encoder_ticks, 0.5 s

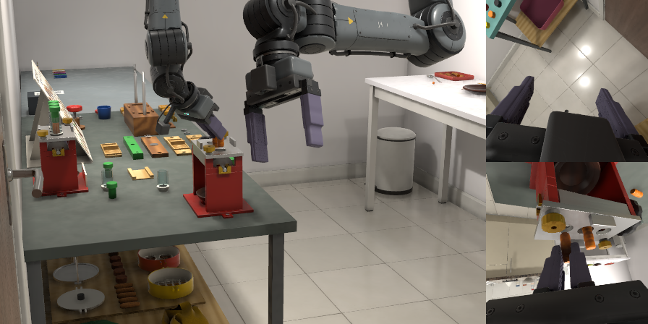R joints 70 2 -131 66 -73 34 -42, 280 -122 198, -69 -16 -70, 23 -97 0, 14. L joints 12 26 -1 92 3 -92 10, 527 493 329, 18 44 -88, 29 -88 -38, 94. Torso joints 708. Base. Camera 1136 1326 593, -52 -81 -27, -84 54 0
2844,2072,562,2794,1215,2429,1574,14,2180,2344,2037,3091,2088,1003,2159,94,708,0,0,2048

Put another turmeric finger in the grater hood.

2842,2078,565,2800,1223,2415,1578,11,2180,2343,2037,3091,2088,1003,2159,94,708,0,0,2048
